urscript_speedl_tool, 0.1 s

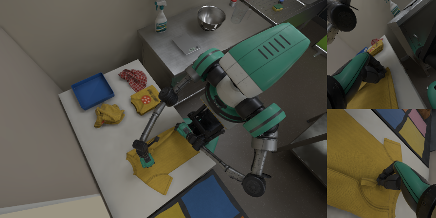R -45 1075 158, -15 97 21, 52 26 -81, 0, tips 13 43 125, 22 50 125, 4 53 126, -12 47 122, -27 49 109. L 172 1073 376, -22 91 35, 51 41 -75, 0, tips 11 -40 124, 21 -48 125, 3 -51 126, -12 -47 122, -27 -49 109. Base. Camera 1916, 5 90 43, 100 -5 0

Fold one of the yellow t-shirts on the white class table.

speedl(in_tool([0.002, -0.001, -0.013, 0.00, 0.00, 0.00]), a=5) # right
rq_move(255) # right
set_thumb([-0.007, -0.047, 0.031]) # right
set_index([0.003, 0.024, 0.018]) # right
set_middle([-0.004, 0.017, 0.007]) # right
set_ring([0.000, 0.020, 0.000]) # right
set_little([-0.006, 0.016, 0.006]) # right
speedl(in_tool([0.001, -0.003, -0.011, 0.00, 0.00, 0.00]), a=5) # left
rq_move(255) # left
set_thumb([-0.012, 0.038, 0.028]) # left
set_index([0.003, -0.035, 0.022]) # left
set_middle([-0.007, -0.025, 0.011]) # left
set_ring([0.000, -0.021, 0.000]) # left
set_little([-0.011, -0.021, 0.011]) # left
set_base([0.000, 0.000, 0.00])
